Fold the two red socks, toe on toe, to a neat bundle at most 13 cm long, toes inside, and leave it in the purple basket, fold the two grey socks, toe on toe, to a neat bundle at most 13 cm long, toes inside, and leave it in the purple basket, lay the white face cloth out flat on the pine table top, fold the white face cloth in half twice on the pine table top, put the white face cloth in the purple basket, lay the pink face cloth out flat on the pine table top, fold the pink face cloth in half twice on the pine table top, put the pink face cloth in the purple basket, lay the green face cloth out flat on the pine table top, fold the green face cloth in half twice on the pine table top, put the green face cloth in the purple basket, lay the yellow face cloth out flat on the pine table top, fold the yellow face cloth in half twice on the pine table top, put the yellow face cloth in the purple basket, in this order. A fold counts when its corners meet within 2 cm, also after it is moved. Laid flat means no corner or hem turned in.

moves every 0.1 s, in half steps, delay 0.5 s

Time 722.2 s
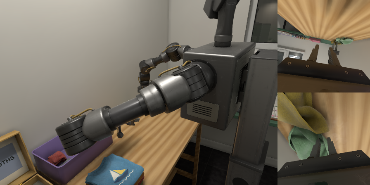C522 R507655574501600499583499444023e558555558 L489633474549547573417500556032e449581363

R502518498
R502516500
R500512500
R500510500
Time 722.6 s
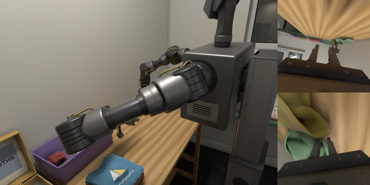C522 R507661575500600499583499443023e559560558 L489633474549547573417500556032e448580363

R500508500
hold
hold
R498502500500498500496
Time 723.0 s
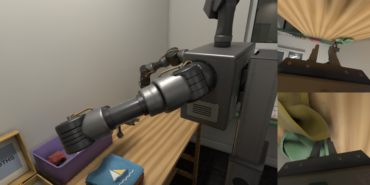C522 R507664575501600499583499444023e558563557 L489633474549547573417500556032e448580364

R498502502
R496504504
R494504504
R494502502500500500496
R494502502
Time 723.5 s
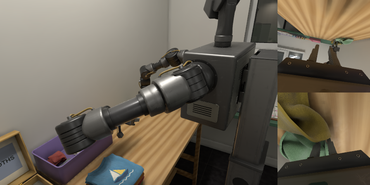C522 R507665575500600500583500444023e558564557 L489633474549547573417500556032e448580364

R498504502500500500496
hold
R500504500500500500497
hold
